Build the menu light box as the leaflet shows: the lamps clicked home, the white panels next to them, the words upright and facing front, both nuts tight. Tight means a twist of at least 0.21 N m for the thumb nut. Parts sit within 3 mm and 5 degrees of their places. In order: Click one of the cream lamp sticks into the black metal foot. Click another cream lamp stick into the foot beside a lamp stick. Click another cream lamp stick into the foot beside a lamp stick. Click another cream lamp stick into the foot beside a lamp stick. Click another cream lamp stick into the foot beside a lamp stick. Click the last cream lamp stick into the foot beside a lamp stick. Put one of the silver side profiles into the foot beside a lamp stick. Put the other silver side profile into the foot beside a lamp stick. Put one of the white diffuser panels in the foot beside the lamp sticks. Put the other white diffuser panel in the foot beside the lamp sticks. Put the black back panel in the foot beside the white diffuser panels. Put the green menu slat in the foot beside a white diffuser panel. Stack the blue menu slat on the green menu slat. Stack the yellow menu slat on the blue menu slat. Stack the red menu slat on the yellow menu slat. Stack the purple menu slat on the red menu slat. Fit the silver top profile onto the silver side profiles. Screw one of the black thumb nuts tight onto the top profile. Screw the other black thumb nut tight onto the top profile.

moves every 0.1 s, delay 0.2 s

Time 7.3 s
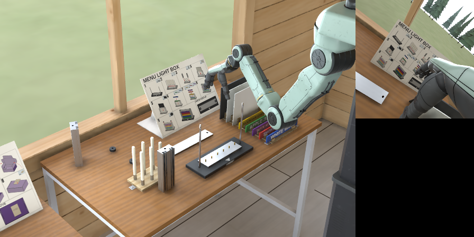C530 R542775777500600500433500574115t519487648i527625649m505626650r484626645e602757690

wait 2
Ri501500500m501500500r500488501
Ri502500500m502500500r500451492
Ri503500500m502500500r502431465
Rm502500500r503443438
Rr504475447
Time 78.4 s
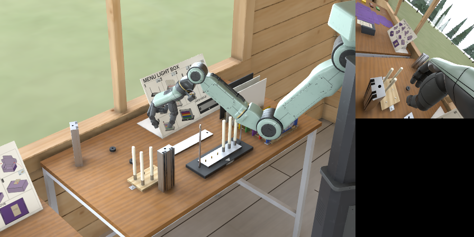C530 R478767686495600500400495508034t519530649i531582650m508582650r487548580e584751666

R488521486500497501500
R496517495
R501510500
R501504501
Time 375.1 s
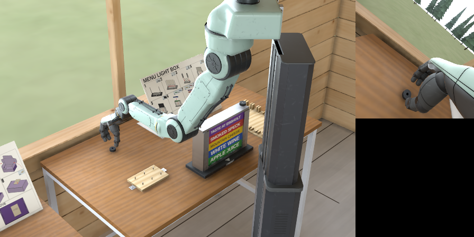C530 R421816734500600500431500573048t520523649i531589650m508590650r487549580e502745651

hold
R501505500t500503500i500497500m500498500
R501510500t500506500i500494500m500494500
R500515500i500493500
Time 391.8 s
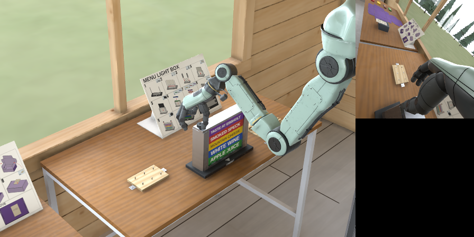C530 R511769691500600500400500502052t523517649i531589650m509589650r487548580e592750638

R490500512t498504499
R494500516t496503499
R501500517t494501499
R508500516t494498500
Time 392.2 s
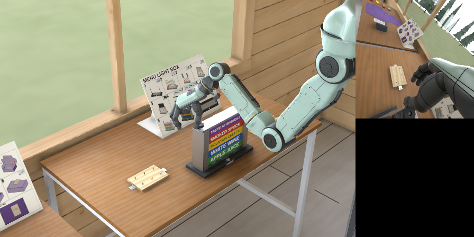C530 R506769695500600500400500502044t525525648i531589650m509589650r487548580e588748642

R513501511t496497500
R516501505t497494501
R518501499t498492501
R518501493t501491502
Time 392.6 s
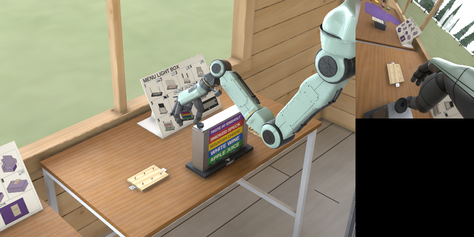C530 R510769701499600500400499503041t517528647i531589650m509589650r487548580e590747644

R514501487t503491501
R508500483t505494501
R500501482t506497501
R493500483t506501500
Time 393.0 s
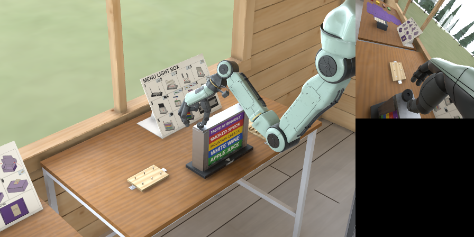C530 R516769697499600500400499502052t515517649i531589650m509589650r487548580e594750640

R487501488t505504500
R484500494t503506500
R484500501t501506500
R485500506t498507499
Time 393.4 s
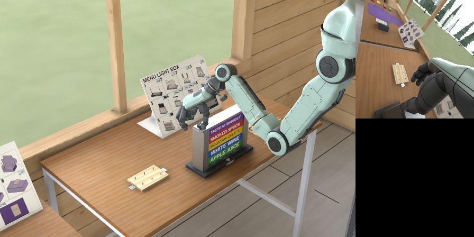C530 R510769691500600500400500502052t523517649i531589650m509589650r487548580e592750638

R489500512t496505499
R494500516t495504499
R502501517t495501500
R508500516t496499500
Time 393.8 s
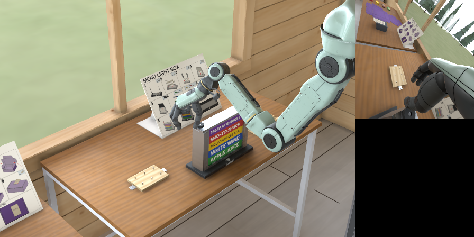C530 R506769695500600500400500502044t522525648i531589650m509589650r487548580e588748642

R514500511t496496500
R516500505t498494501
R512501501t499492501
R505501499t501491501
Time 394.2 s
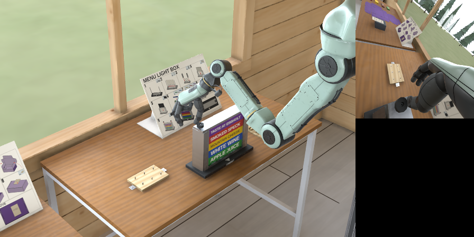C530 R511769701499600500400499503042t516527648i531589650m508589650r487548580e590747644

Rt502492501
Rt503494501
Rt504495501
Rt505496500
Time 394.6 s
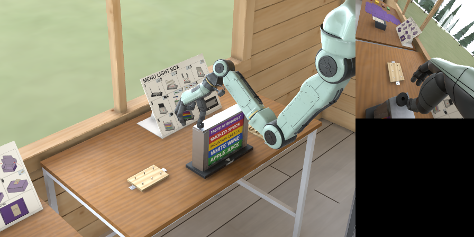C530 R511769701499600500400499502048t516521649i531589650m509589650r487548580e591747644

Rt505497500
Rt505498500
hold
R502501497t505499500
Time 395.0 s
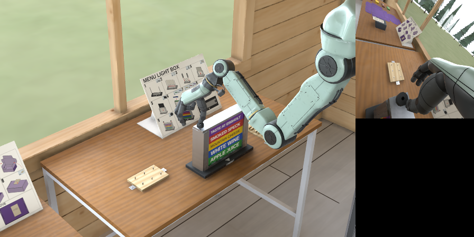C530 R511769701499600500400499502050t518520649i531589650m509589650r487548580e591747644

R507500494
R512500491t506500501
R512501486
R507500482
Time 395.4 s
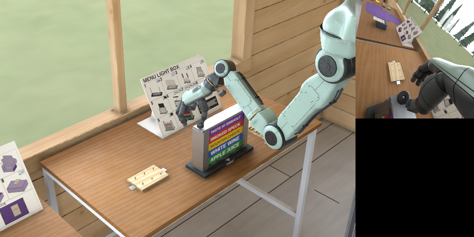C530 R514769700499600500400499502050t517519648i531589650m508589650r487548580e592749643

R499500481t506503500
R492501483t505505500
R487501488t502507499
R484500494
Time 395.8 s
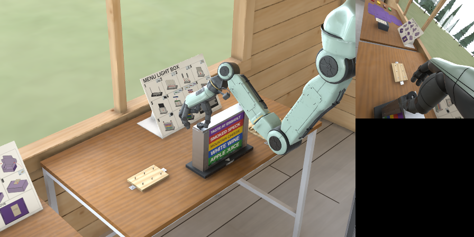C530 R514769693499600500400499502051t524519649i531589650m509589650r487548580e594751638

R484500501t498504499
R486500506t497502500
R490499512t496501500
R494500515t496500500
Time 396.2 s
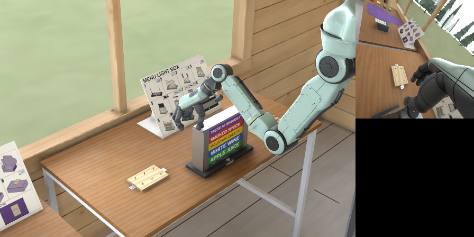C530 R507769693500600500400500502045t523525648i531589650m509589650r487548580e590749640

R501501516t495498500
R508501516t495497500
R513500511t497496500
R517500505t497493501
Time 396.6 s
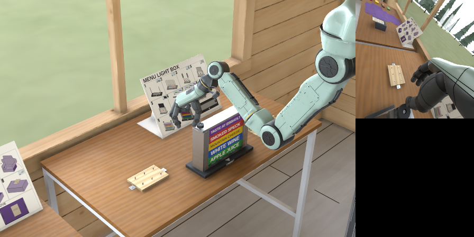C530 R507769699500600500400500503042t520528648i531589650m509589650r487548580e589747644

R518501499t499492501
R517501493t501491501
R514501487t503492501
R510500483t505495501
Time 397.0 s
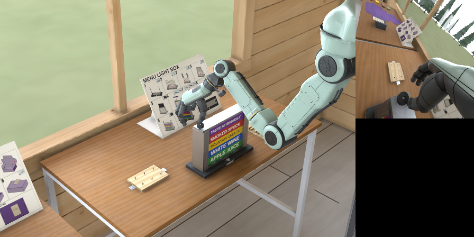C530 R514769700499600500400499502047t514523648i531589650m509589650r487548580e592749643

R502500481t506498500
R494500482t504501500
R487501487t502504500
R483500493t500505500
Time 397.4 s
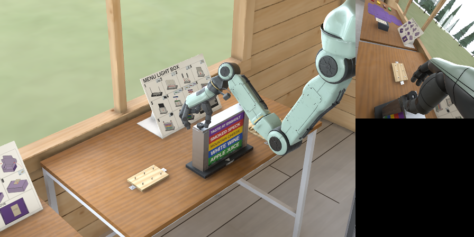C530 R514769692499600500400499502052t520518649i531589650m509589650r487548580e594751638

R481500500t499505500
R483500507t498504499
R488500513t497504499
R493500517
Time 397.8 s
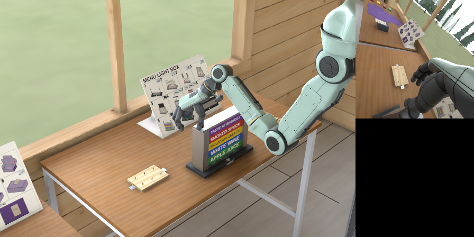C530 R507769692500600500400500503047t521523649i531589650m509589650r487548580e590749639

R500500518t497500500
R507500517t499499500
R514500512t500498501
R517499506
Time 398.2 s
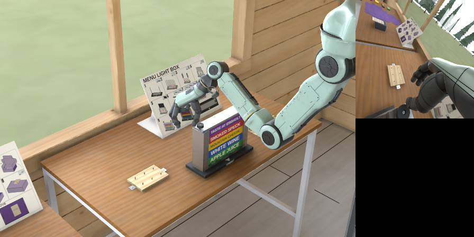C530 R507769699500600500400500502045t519525648i531589650m509589650r487548580e588747644

R519500500t501497501
R518501493t502495500
R515501487t503495500
R511500483t505495500
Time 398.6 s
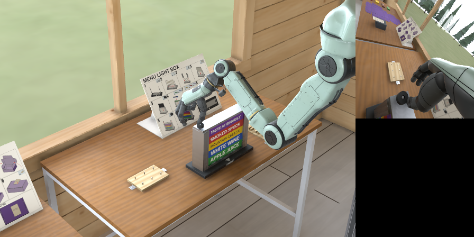C530 R514769700499600500400499502044t516526648i531589650m509589650r487548580e592748643

R511500486
R512500493t505500501
R509501499t500502500
Rt498503500
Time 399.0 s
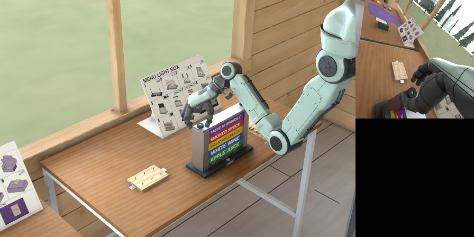C530 R520769695499600500400499502049t522521649i531589650m509589650r487548580e596751639

hold
hold
R500499499t500502500i500498500m500498500
R500498499t500505500i500495500m500495500
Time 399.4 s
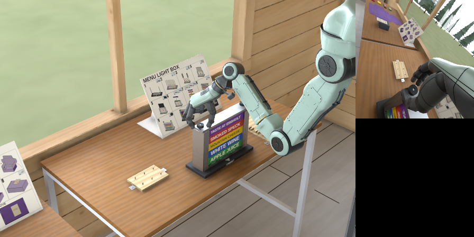C530 R520769696499600500400499502046t519524649i531589650m509589650r487548580e597751639

R500499500i500495500m500495500
R500501501500501499500t500505500i500495500m500495500
Rt500504500i500495500m500495500
Rt500504500i500495500m500495500
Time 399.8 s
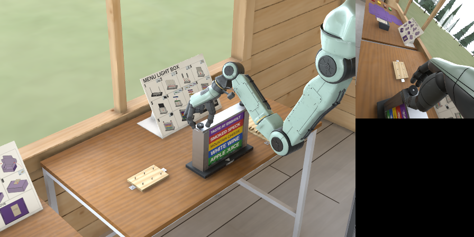C530 R520769696500600500400500503034t520529649i531582650m508582650r487548580e596751639

Rt500504500i500494500m500495500
Rt500505500i500494500m500495500
Rt500505500i500494500m500495500
Rt500505500i500499500m500500499
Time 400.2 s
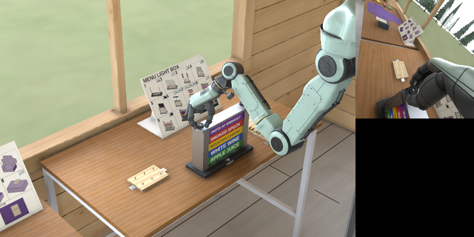C530 R520769696500600500400500503024t520533649i531576650m508577650r487548580e596751639

Rt500507498i499496498m499496498
Rt501520494i498490497m499490496r500500497
Rt503531488i497483494m499484493r500500496
Rt504533487i497482494m499483493
Rt504533487i497481493m499483493r500500497
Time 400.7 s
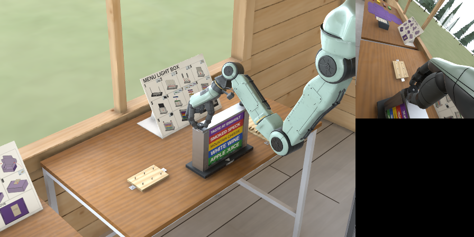C530 R520769696500600500400500503019t520537648i531574650m508575649r487548577e596751639

Rr500500497
Rr500500497
Rr500501497
Rr500501497
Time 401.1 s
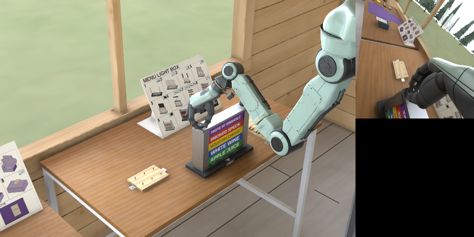C530 R520769696500600500400500503018t520537648i532574650m507574649r487548573e596751639

hold
Rr500501497
R500499500500501500500
R500499500500507500500
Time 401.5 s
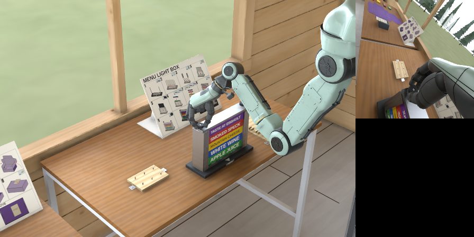C530 R520769696500600500400500503018t520537648i532574650m507574649r487550569e596751639

R500499500500514500500t503533486r500502499
R500499499500517500500
R500499500500517500500
R500499500500517500500
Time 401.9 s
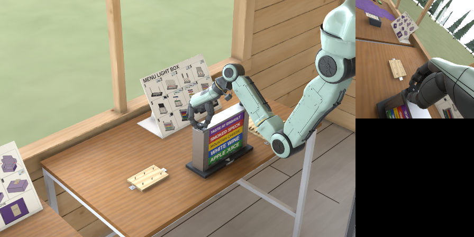C530 R520769696500600500402500521018t519537648i532573650m507574649r487552568e598753635

R500499500500517500500
R500499500500517500500
R500499500501517500500
R500499500501517500500
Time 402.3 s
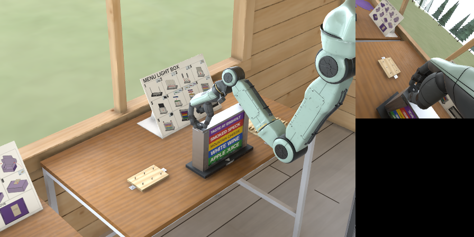C530 R520769696500600499411500545018t519537648i532573650m507574649r487552568e599754631

R500499500500517500500
R500499500500517500500
R500499500500516500500
R500499500500509500500
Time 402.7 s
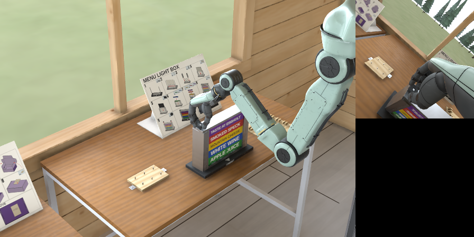C530 R520769696499600499426500567018t519537648i532573650m507574649r487552568e599755627

R500499500500503499500
hold
R500499501500500500500
hold
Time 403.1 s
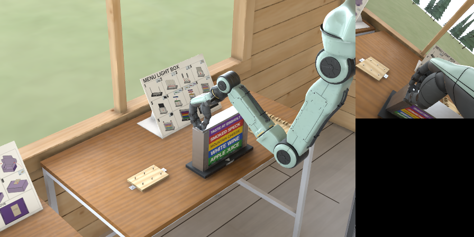C530 R520769696500600499432500573018t519537648i532573650m507574649r487552568e599755626

R500499500500501500500
R500499500500507500500
R500499501500513500500
R500499500500516500500
R500499500500517500500
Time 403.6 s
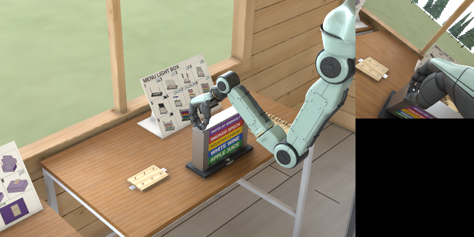C530 R520769696499600500437500578018t518537648i532573650m507574649r487552568e598755625

R500499501500517499500
R501499501500516499500
R501499500500510500500t506534487i496482493
hold
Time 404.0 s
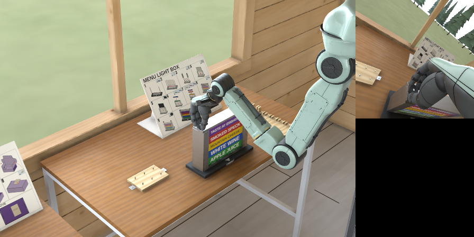C530 R520769696500600500459500591018t518537648i532573650m507574649r487552568e596755625

hold
R501499500500507499500
R501499500500514499500
R501499500500517500500
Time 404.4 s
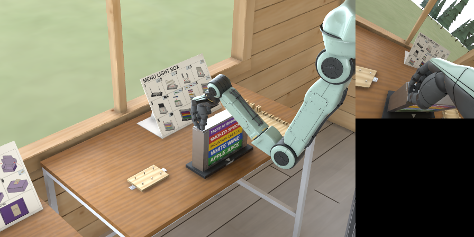C530 R520769696499600500468500595018t518537648i531573650m507574649r487552568e595755625

R501499500500517500500
R501499500500517500500
R501499500500516500500
R501499500500510499500t508534487i496481493
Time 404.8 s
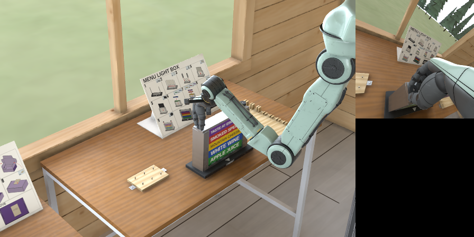C530 R520769696499600500493500600018t517537648i531573650m507574649r487552568e591753625

hold
hold
R502499500499507500500
R502499500499514500500
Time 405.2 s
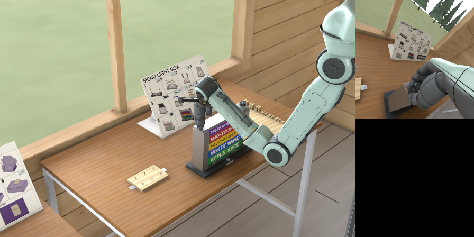C530 R520769696500600500502500600018t517537648i531573650m507574649r487552568e589753625

R501499500500516500500
R502499500500516500500
R502499500500516500500
R502499500500515499500
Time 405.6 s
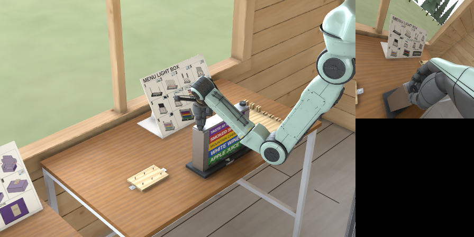C530 R520769696499600500520500598018t517537648i531573650m507574649r487552568e584751627

R502499499500510499500
Rt511535486m500485493
hold
hold
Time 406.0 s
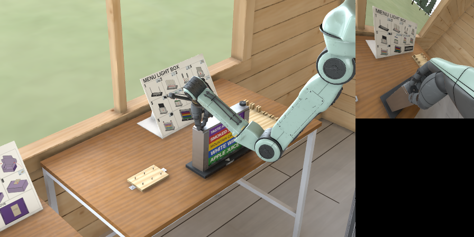C530 R519769696500600501537500593018t516537648i531572650m507574650r487552568e581749628

R502498499t506518495i498490497m500492497
Rt499500500i500499500m500499500
Rt500499500i500501500m499500500
R502498499m500500499
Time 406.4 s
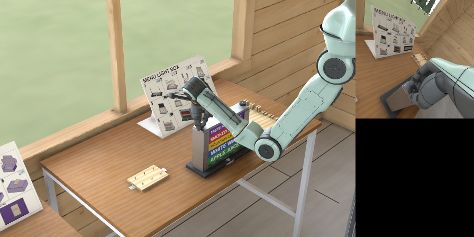C530 R520769696500600500537500593020t516536648i531573650m507575650r487552568e581749628

Rt500500499i499501499m500500499
Rm500501500
Rt500496499i499503499m500505500r500500501
R500500500499497500500t502493500i499508499m500507500r500498505
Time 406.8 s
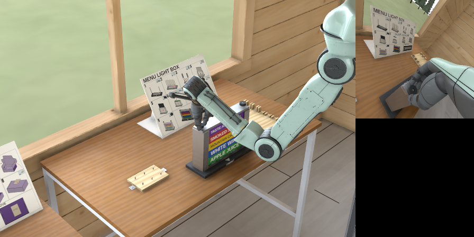C530 R520769696500600500537500593023t516534648i531576650m507576650r487552568e581749628

R500500500499481500500t503495501i499508500m501505500r500497508
R501500500500465500500t503499501i500504500r500497508
R501500499500459501500r500499506
R501500500500458501500i501499500r500500504
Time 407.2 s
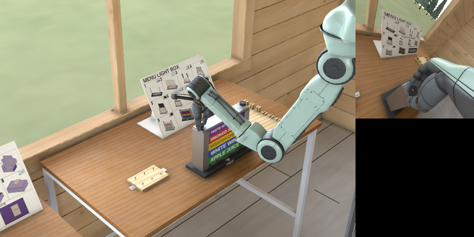C530 R520769696500600499511501599036t518528648i530584650m508582650r487549575e586752626

R500500500500459501500
R499500500500460501500r500500501
R500500500500461501500
R500500500500462501500
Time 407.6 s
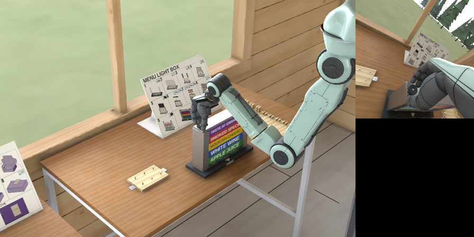C530 R520769696501600499451501587034t519529649i531583650m508582650r487549579e596755625

R500500500500461501500
R500500500500461501500
R500500501499461501500
R500499501499460501500
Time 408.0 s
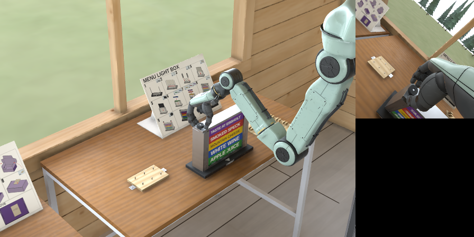C530 R520769695501600500411500545034t519529649i531583650m508582650r487549579e599754630

R500499501499468501500
R500499500499485501500
hold
R500500499500500500500
